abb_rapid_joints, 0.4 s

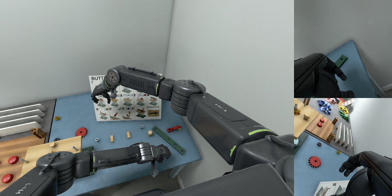R joints 64 4 -77 52 84 -48 -32, 582 86 253, -1 5 -100, 34 94 5, 46, tips 13 10 104, 20 68 105, 5 69 105, -9 34 55, -18 33 50. L joints 41 6 -104 78 35 -30 20, 286 -155 62, -9 -3 -100, -25 97 0, 13, tips 13 -21 104, 13 -57 105, 5 -37 62, -9 -34 55, -18 -33 50. Torso joints 926. Base. Camera 121 -28 809, 60 -15 -79, -25 -97 -1
T_ROB_R: MoveAbsJ [64.0,4.1,-77.2,52.4,84.0,-47.5,-31.9], vmax, fine, tool0;
T_ROB_R: g_MoveTo 45.6;
T_ROB_R: Set_thumb [12.7,10.3,104.4];
T_ROB_R: Set_index [19.9,68.4,105.4];
T_ROB_R: Set_middle [5.2,68.6,105.1];
T_ROB_R: Set_ring [-8.5,33.8,55.4];
T_ROB_R: Set_little [-18.2,33.3,49.8];
T_ROB_L: MoveAbsJ [40.6,5.7,-103.6,77.8,34.9,-30.0,19.7], vmax, fine, tool0;
T_ROB_L: g_MoveTo 13.1;
T_ROB_L: Set_thumb [12.6,-21.2,104.3];
T_ROB_L: Set_index [12.8,-57.2,105.3];
T_ROB_L: Set_middle [5.5,-36.7,62.2];
T_ROB_L: Set_ring [-8.7,-34.0,55.1];
T_ROB_L: Set_little [-18.2,-33.0,50.0];
Set_torso [925.7];
Set_base [0.0,0.0,0.0];

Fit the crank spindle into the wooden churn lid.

T_ROB_R: MoveAbsJ [63.9,5.2,-77.4,54.3,83.5,-47.4,-30.9], vmax, fine, tool0;
T_ROB_R: g_MoveTo 45.4;
T_ROB_R: Set_thumb [12.6,10.6,104.4];
T_ROB_R: Set_index [19.8,68.9,105.3];
T_ROB_R: Set_ring [-8.5,33.9,54.8];
T_ROB_R: Set_little [-17.9,33.4,49.3];
T_ROB_L: MoveAbsJ [40.4,5.4,-103.5,77.9,34.3,-30.5,20.0], vmax, fine, tool0;
T_ROB_L: g_MoveTo 12.6;
T_ROB_L: Set_thumb [12.5,-21.4,104.3];
T_ROB_L: Set_index [12.7,-56.9,105.3];
T_ROB_L: Set_middle [5.4,-37.0,61.8];
T_ROB_L: Set_ring [-8.8,-34.2,54.5];
T_ROB_L: Set_little [-17.9,-33.0,50.0];
Set_base [-1.0,-0.3,0.1];
